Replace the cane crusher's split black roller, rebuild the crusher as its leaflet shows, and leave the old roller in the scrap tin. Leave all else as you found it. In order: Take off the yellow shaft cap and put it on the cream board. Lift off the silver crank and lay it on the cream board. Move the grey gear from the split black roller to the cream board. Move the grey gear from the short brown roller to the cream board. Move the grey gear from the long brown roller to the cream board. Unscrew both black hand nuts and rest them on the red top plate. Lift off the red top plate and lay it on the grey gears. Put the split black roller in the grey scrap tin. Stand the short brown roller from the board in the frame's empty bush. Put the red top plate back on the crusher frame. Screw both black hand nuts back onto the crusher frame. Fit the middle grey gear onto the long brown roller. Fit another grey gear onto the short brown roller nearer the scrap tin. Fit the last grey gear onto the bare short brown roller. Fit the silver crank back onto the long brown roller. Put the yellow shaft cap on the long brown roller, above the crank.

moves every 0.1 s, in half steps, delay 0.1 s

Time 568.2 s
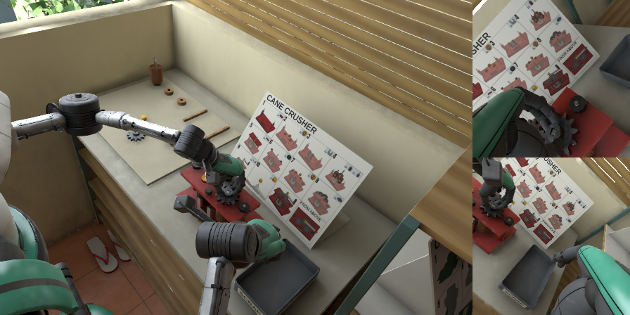C543 R519644336500600500565500576096t515488623i523606624m506606625r490540566l479539560e487622239 L510672404500600500409500459018t515469623i523436625m506436624r490460561l479460555e411637431

L500502500t502483495l500500498
hold
L500502500r500499498l500499498
L500498500
L500492500
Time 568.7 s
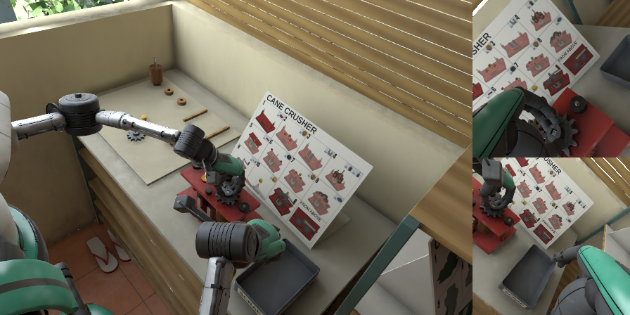C543 R519644336500600500565500576096t515488623i523606624m506606625r490540566l479539560e487622239 L511672404500600500409500459018t516469623i524436625m506436624r490460558l479459552e411637431

L500480500r499499499l500499499
L502466499
L502458499
L500456500i498510497r500498499
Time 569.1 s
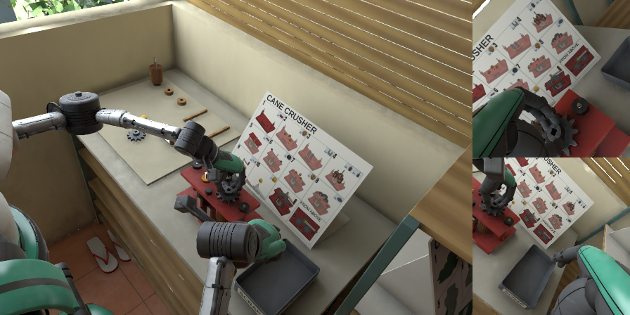C543 R519644336500600500565500576096t515488623i523606624m506606625r490540566l479539560e487622239 L511668404500600500409500459018t516469623i524436625m506436624r490459556l478458551e412635431

L498466501
L500482500
hold
hold
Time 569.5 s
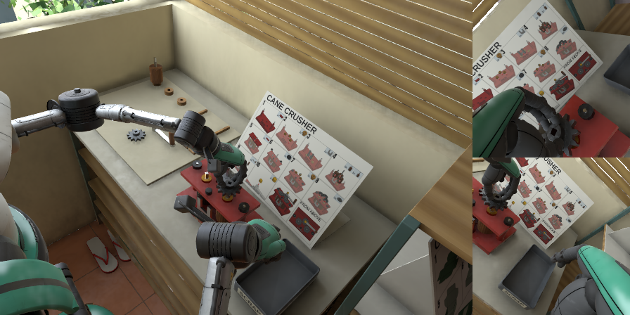C543 R519644336500600500565500576096t515488623i523606624m506606625r490540566l479539560e487622239 L511663404500600500409500459018t516469623i524436625m506436624r490457556l478458551e412633430

hold
L497478499
L495456503
L480446522500496500500
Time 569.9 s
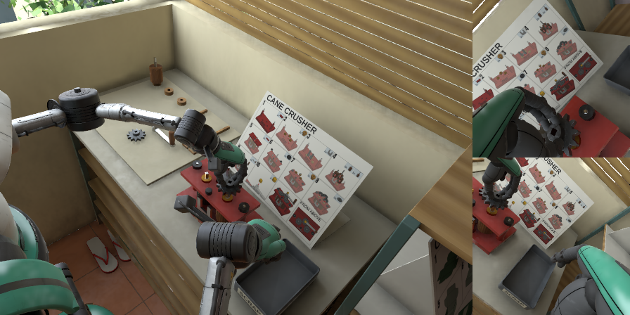C543 R519645336500600500565500576096t515488623i523606624m506606625r490540566l479539560e487622239 L511660404500600500409500459018t516469623i524436625m506436624r490457556l478458551e413633431

L460456544500492500500e468478529
L441482563500486500500
L430506574500486500500
L426526578501484502500
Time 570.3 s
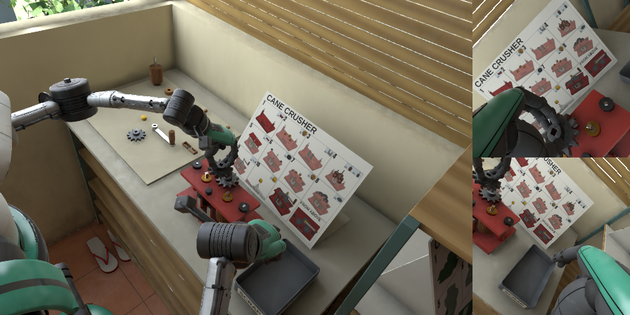C543 R519644336500600500565500576096t515488623i523606624m506606625r490540566l479539560e487622239 L502654413501600500412501453018t516469623i524436625m506436624r490457556l478458551e407630435

L426532578501484502500
L427534575500484500500
L429536574498486501500e416512529
L429536574499486503500
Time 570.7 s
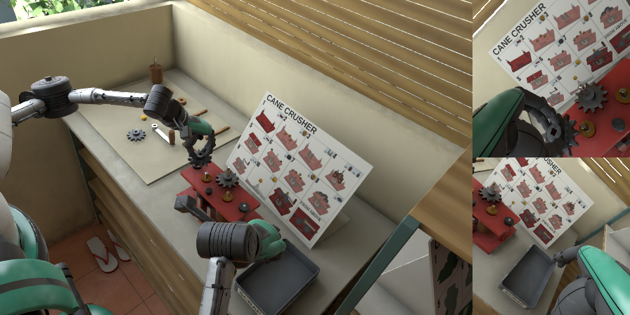C543 R520645336500600500565500576096t515488623i523606624m506606625r490540566l479539560e487622239 L487661429501600500418501443018t516469623i524436625m506436624r490457556l478458551e390634443

L429540574499486503500
L430544572500486500500
L433548570500486500500
L435552569501486502500
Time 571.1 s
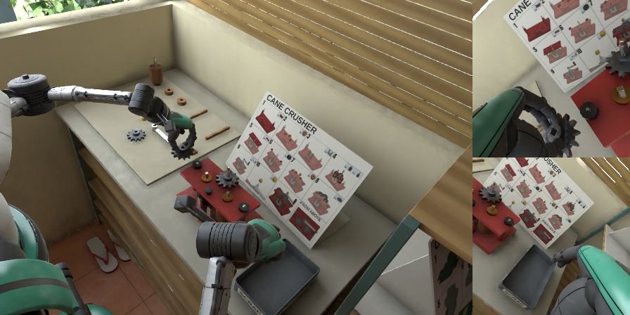C543 R519644336500600500565500576096t515488623i523606624m506606625r490540566l479539560e487622239 L471671446500600500424500435018t516469623i524436625m506436624r490457556l478458551e369637448

L435554569501486502500
L435556569500486500500e428498498
L435554569500486500500e434494495
L433554570500486500500e439494492
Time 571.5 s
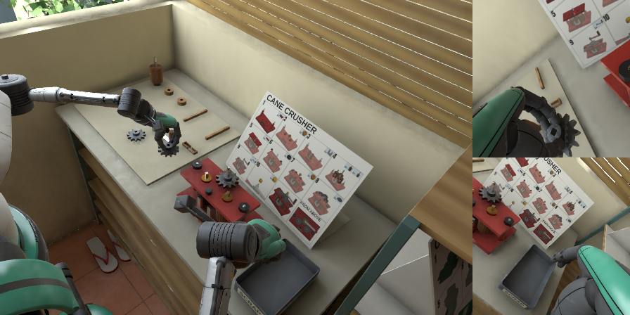C543 R519645336500600500565500576096t515488623i523606624m506606625r490540566l479539560e487622239 L460681458500600500430500429018t516469623i524436625m506436624r490457556l478458551e359638447

L434554567500486500500
L438560563500486500500
L447560553500488500500t501484495i498511496
L465556537
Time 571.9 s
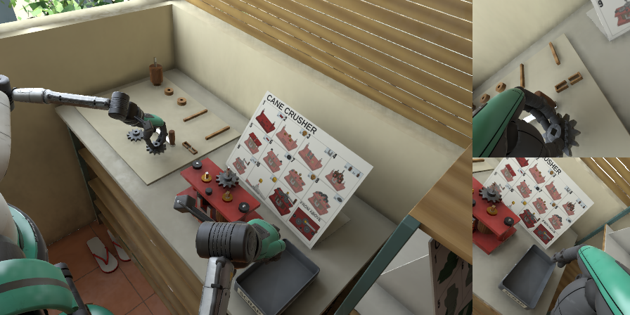C543 R519644336500600500565500576096t515488623i523606624m506606625r490540566l479539560e487622239 L447693472500600500437500422017t516469623i524436625m506436624r490457556l478458551e347637445

L483546516
L496526505
hold
hold
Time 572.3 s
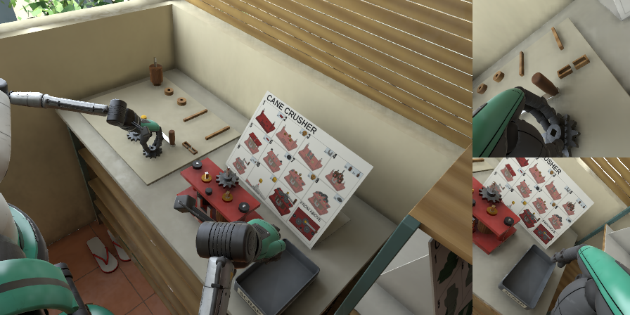C543 R519644336500600500565500576096t515488623i523606624m506606625r490540566l479539560e487622239 L444701475500600500439500421018t515469624i523437625m506436624r490457556l478458551e345639444

hold
L499500498t502487496i499507498m500505498
Lt501496499i500502499m500502499
Lt500501500i500499500m500499500
Lt500501500i500499500m500499500
Lt500502500i500499500m500498500
Lt500502500i500498500m500498500
Lt500507500i500494500m500494500r500501501l500501501
Lt500510500i500489500m500490500r500501502
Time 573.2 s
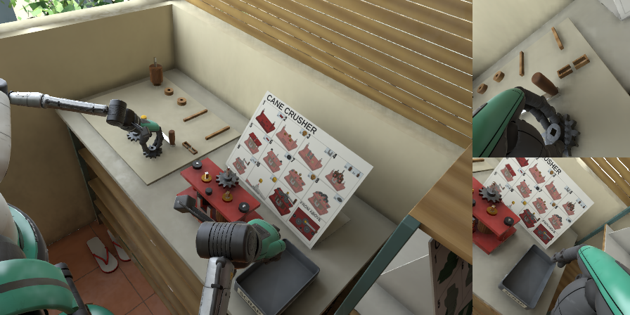C543 R519644336500600500565500576096t515488623i523606624m506606625r490540566l479539560e487622239 L444701475500600500439500421023t515472624i524434625m506433625r490457556l478458551e345639444

Lt500509500i500488500r500502506l501502505
Li500490500r500501504l501501504
Li500494500
Li500498501m501500501r500502503l501501503
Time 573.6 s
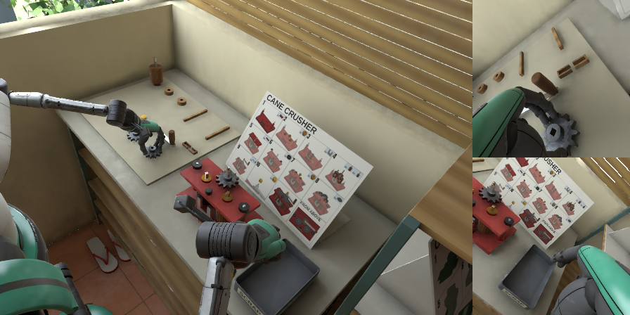C543 R519644336500600500565500576096t515488623i523606624m506606625r490540566l479539560e487622239 L444701475500600500439500421044t515482624i524421625m506424625r490459561l479460555e344639444

L500496500i500502501r500502503
L502478499i500505500r500501503l500501503
L505458497
L523438483500504500500r500499501
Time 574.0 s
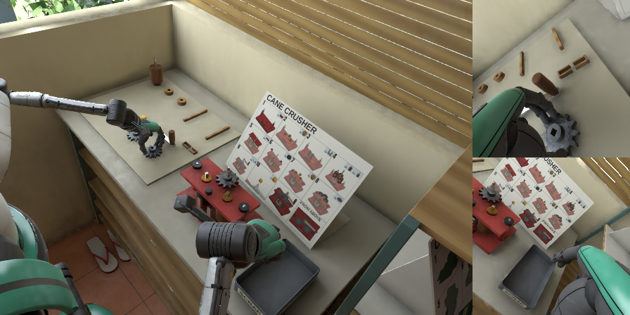C543 R519644336500600500565500576096t515488623i523606624m506606625r490540566l479539560e487622239 L444700475500600500439500421045t515483624i524421626m507424625r490461564l479461558e344639444

L541432467500508500500r500499501l500499501
L561438449500512500500r500499501
L572446439500514500500e558500512
L576452434500516500500r500500501e567500512
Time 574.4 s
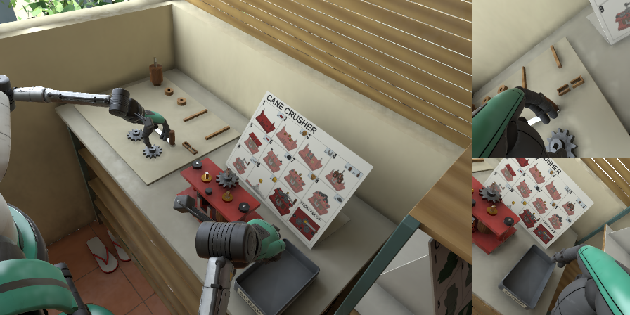C543 R519644336500600500565500576096t515488623i523606624m506606625r490540566l479539560e487622239 L451687469500600500435500424044t515483624i524423625m507424626r490460565l479461559e349638446

L577454436500518500500e570502508
L577456436500518500500e577502504
L577452436500516500500
L576452434500516500500
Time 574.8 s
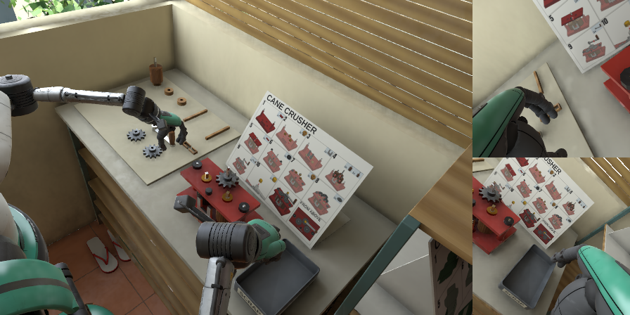C543 R519644336500600500565500576096t515488623i523606624m506606625r490540566l479539560e487622239 L467678456500600500426500432044t515483624i524423625m507424626r490460566l479461560e363638448

L578454433500516500500
L578454433500516500500
L579456435500516500500e582484483
L579456435502518499500e582480479
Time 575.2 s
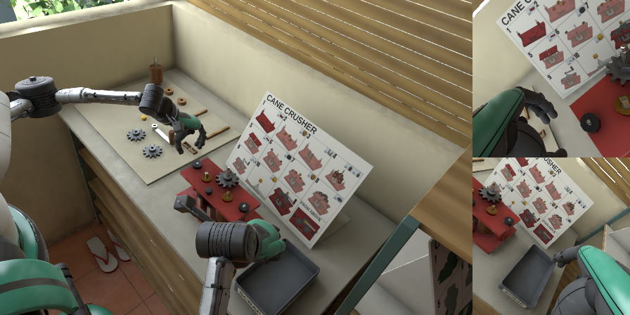C543 R519644336500600500565500576096t515488623i523606624m506606625r490540566l479539560e487622239 L482669443499600500419499441044t515483624i524423625m507424626r490460566l479461560e380637446

L578458433501516497500e582478474
L578458433499516498500
L576462434499516498500
L570482440500516500500
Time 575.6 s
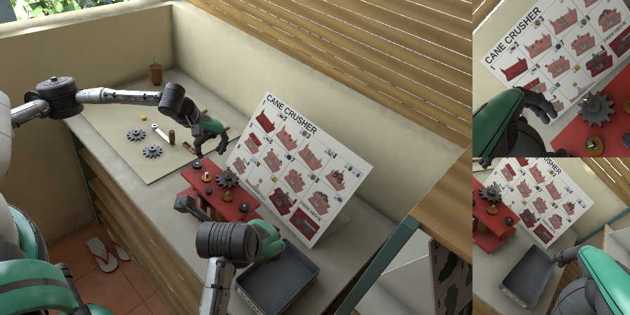C543 R519645336500600500565500576096t515488623i523606624m506606625r490540566l479539560e487622239 L498660429499600500413500451044t515483624i524423625m507424626r490460566l479461560e397633441

L558510451502512499500
L534532470501508497500
L512542489
L500528500
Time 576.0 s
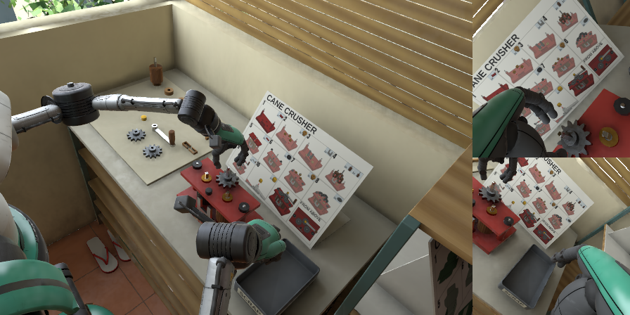C543 R520645336500600500565500576096t515488623i523606624m506606625r490540566l479539560e487622239 L510661419499600500409499459044t515483624i524423625m507424626r490460566l479461560e408632434

hold
L497500499
L499500498
hold
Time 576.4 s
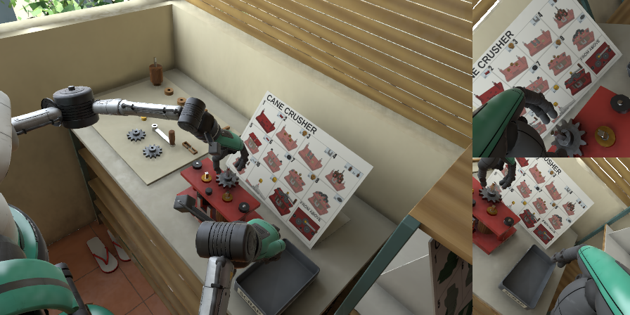C543 R519644336500600500565500576096t515488623i523606624m506606625r490540566l479539560e487622239 L510664419500600500409500459044t515483624i524423625m507424626r490460566l479461560e408635434

L500508500t500496501i500505501m500505500
L500522500i500505501
L500534500t500496500i500505500m500506500
L500538500m500501500e496510500
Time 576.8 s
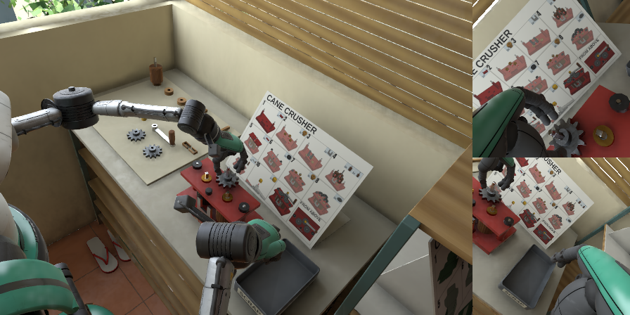C543 R519644336500600500565500576096t515488623i523606624m506606625r490540566l479539560e487622239 L510667419500600500409500459036t515479625i524428626m507428626r490460566l479461560e407636434

L498530501t501494499i500505499m500503499r500500499
L498514501500498500500t500499500i500502500m500501500r499500500
Lt500497500i500502500m500503500r500500499
Lt500494499i499504499m500504499r500500498l500500498
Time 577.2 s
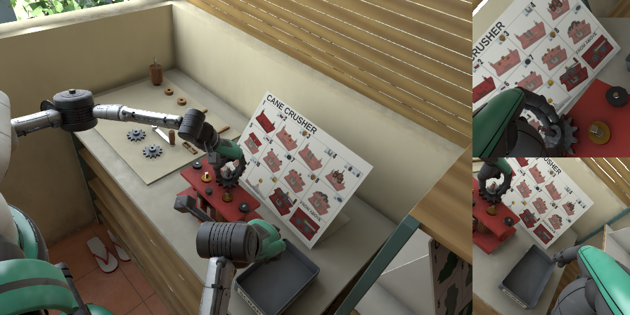C543 R519644336500600500565500576096t515488623i523606624m506606625r490540566l479539560e487622239 L510672419500600500409500459029t515476624i524431625m507431625r490460566l479461560e407637434

Lt501492499r500500497
Lt500499500i500501500m500502500r500500501l500500501
L500502500t500503501i501498501m500503501
hold
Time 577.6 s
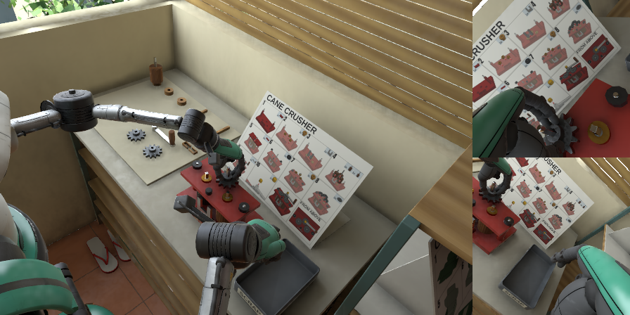C543 R519644336500600500565500576096t515488623i523606624m506606625r490540566l479539560e487622239 L510672419500600500409500458022t515472624i523434625m507434624r490460564l478461558e407637434

L500504500t500502500m500499500
Lt501493498i499503499m500502498r500500499l501500499
Lt501485496i499507498m499506497r500500497l501500497
Lt502479494i499511497m499510496
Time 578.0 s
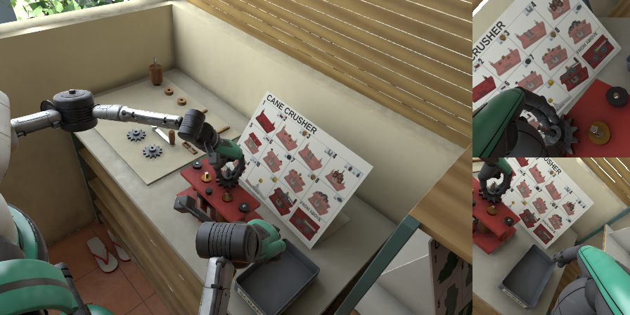C543 R519644336500600500565500576096t515488623i523606624m506606625r490540566l479539560e487622239 L510672419500600500409500458020t515471623i523435624m506436624r490460565l479461559e407637434

Li499507498r500500497l501500497
L501502502m500510497r500500497
L501494502i499506499l500500498
L501486502r500500497l500500498
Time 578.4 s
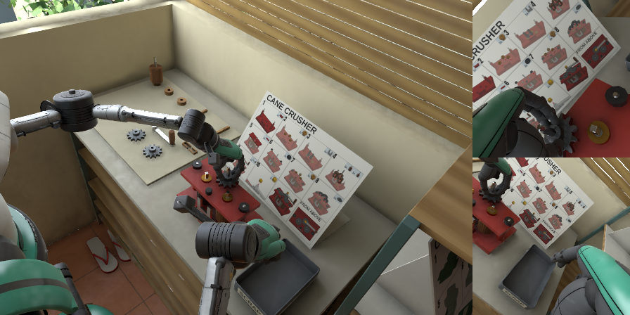C543 R519644336500600500565500576096t515488623i523606624m506606625r490540566l479539560e487622239 L510672419500600500409500458018t515470623i523437624m506436625r490460561l479461556e407637434

L501478502i499507498m500510496l500500498
L500472500t500483495r500499497l500499498
L499470498
L501470497r500499498l500499498
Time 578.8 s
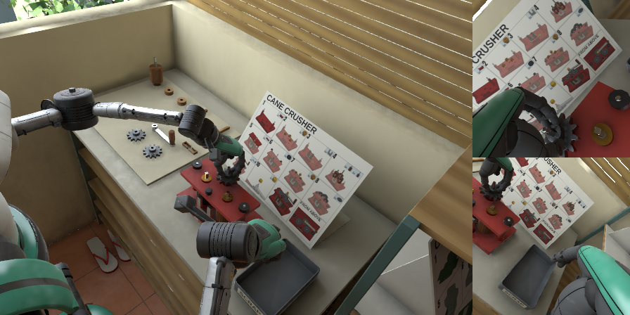C543 R519644336500600500565500576096t515488623i523606624m506606625r490540566l479539560e487622239 L510668419500600500409500458018t516469624i524436625m506436625r490460558l479460553e407635434

L502472499
L501472502
L500472500t500482494r499499499l500499499
L499468498
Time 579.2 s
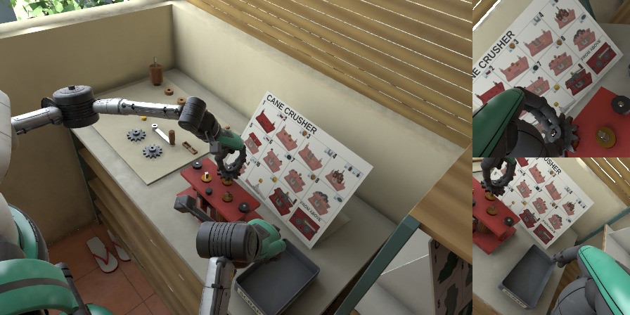C543 R519644336500600500565500576096t515488623i523606624m506606625r490540566l479539560e487622239 L510663419500600500409500458018t516470624i524436625m506436625r490459557l478459552e408634434

L499464498
L500462500r500498499
L500472500
hold
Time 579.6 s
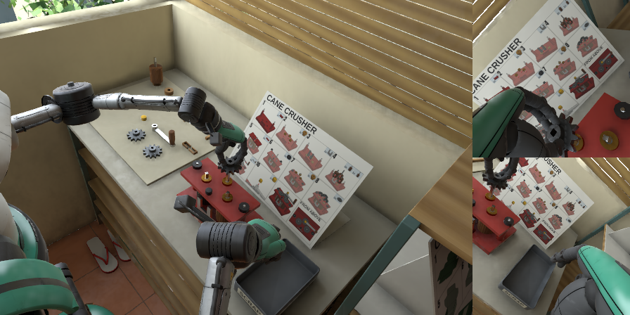C543 R519644336500600500565500576096t515488623i523606624m506606625r490540566l479539560e487622239 L510656419500600500409500458018t516469624i524436625m506436625r490457556l478458551e409631434

hold
hold
L489486508500498500500
L474476519500496500500
L446488535500492500500e453496532
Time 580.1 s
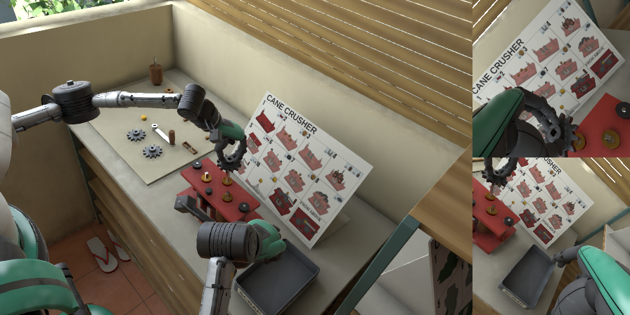C543 R520645336500600500565500576096t515488623i523606624m506606625r490540566l479539560e487622239 L508654421500600500410500457018t516469624i524436625m506436625r490457556l478458551e407630435

L423514548500488500500e430510542
L410534557500486500500e414520544
L409540560498486501500t499482494i499506498e410524539
L411540559498486501500e408520531
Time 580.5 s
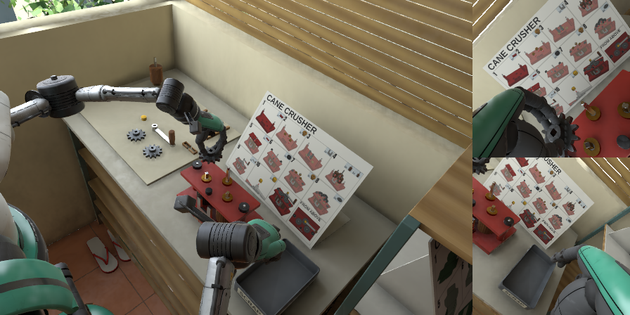C543 R519644336500600500565500576096t515488623i523606624m506606625r490540566l479539560e487622239 L494658430501600500413501450018t516469624i524436625m506436625r490457556l478458551e396632441

L410544557499486503500e407518525
L410542557501486502500e406512519
L410546557501486502500
L412544556500486500500
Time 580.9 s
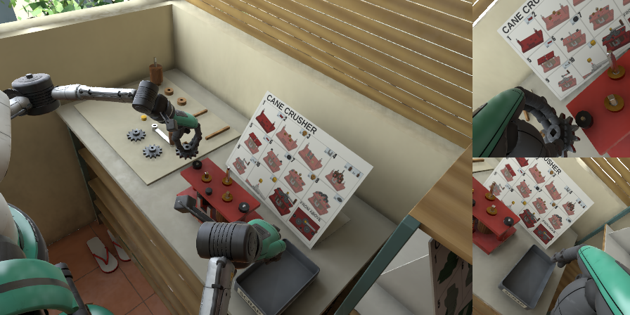C543 R519645336500600500565500576096t515488623i523606624m506606625r490540566l479539560e487622239 L476667442500600500419501442018t515469624i524436625m506436625r490457556l478458551e377636447

L413544558498486501500
L412546556498486501500
L412546556498486501500
L412546556501486502500
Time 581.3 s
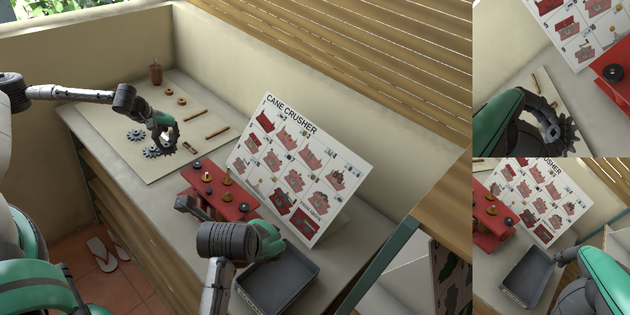C543 R519644336500600500565500576096t515488623i523606624m506606625r490540566l479539560e487622239 L457678455500600500426500433018t515469624i524436625m506436625r490457556l478458551e352637447

L413546558501484502500
L413546558500484500500
L412544556500486500500
L412540556500486500500
